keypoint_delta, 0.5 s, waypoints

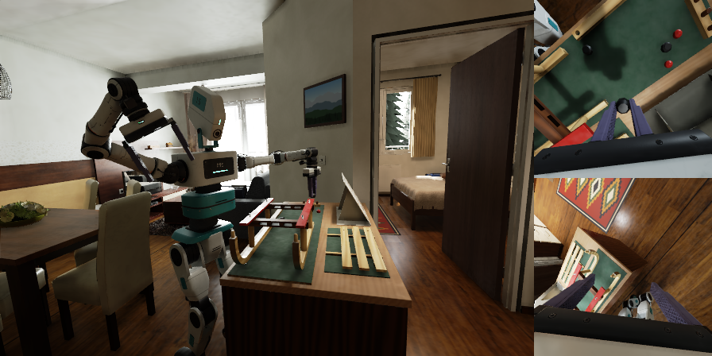R -303 58 758, 40 91 10, -89 42 -19, 128. L 267 322 1479, 1 100 0, 69 0 73, 30. Base. Camera 504, -1 14 99, 100 5 0

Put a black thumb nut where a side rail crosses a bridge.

R500501500 L450456372470500483525500518 B500500500
